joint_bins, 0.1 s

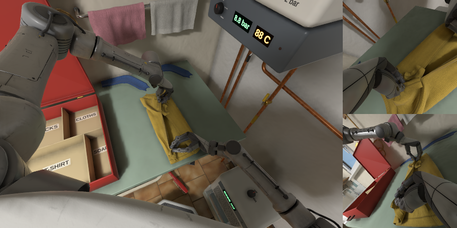R joints 13 27 -45 105 96 -41 10, 392 73 45, -58 78 -24, 80 60 -1, 0, tips 18 46 132, 25 61 135, 7 62 134, -11 58 132. L joints 79 48 -108 93 86 -37 4, 638 210 46, -20 32 -93, -48 79 38, 0, tips 18 -48 132, 25 -62 135, 6 -61 135, -11 -60 132. Torso joints 850. Base. Head 14 54. Camera 126 19 688, 56 14 -82, 25 -97 0

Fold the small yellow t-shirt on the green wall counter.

128 128 128 128 128 128 128 98 128 125 128 128 130 128 128 130 128 128 130 128 128 128 128 128 128 128 128 72 128 130 128 128 126 128 128 127 128 128 125 128 128 128 128 128 128 128
